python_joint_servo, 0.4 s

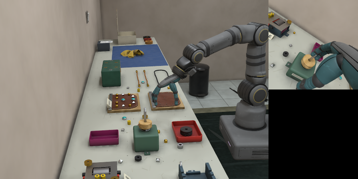R joints -18 -4 8 108 -12 38 40, 459 193 201, 1 22 -98, 100 -5 0, 66, tips 13 0 105, 20 79 105, 5 79 105. Torso joints 458. Base. Camera 530 1331 691, 4 -93 -35, -100 -3 -4
arm.servo_j([-0.307, -0.075, 0.146, 1.890, -0.209, 0.671, 0.705])
arm.gripper.move(0.066)
arm.move_thumb(0.013, 0.000, 0.105)
arm.move_index(0.020, 0.079, 0.105)
arm.move_middle(0.005, 0.079, 0.105)
torso.move(0.458)
base.move(0.000, 0.000, 0.000)

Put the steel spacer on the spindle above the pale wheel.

arm.servo_j([-0.339, -0.068, 0.314, 2.133, -0.634, 0.649, 1.151])
